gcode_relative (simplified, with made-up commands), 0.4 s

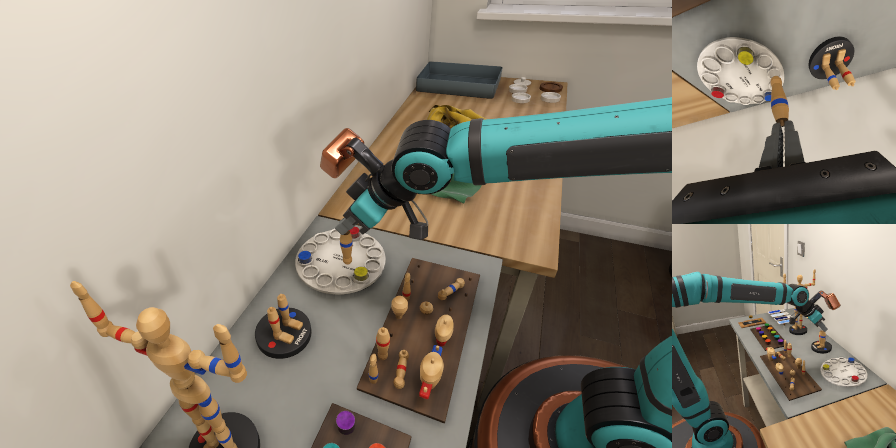R 614 61 204, 63 0 -78, 0 100 0, 5. Camera 324 562 679, 41 -66 -63, -88 -48 -7

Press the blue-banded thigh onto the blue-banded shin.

G91 G1 X46.6 Y73.9 Z9.2 A0.0 B-0.4 C-0.7 S0.0
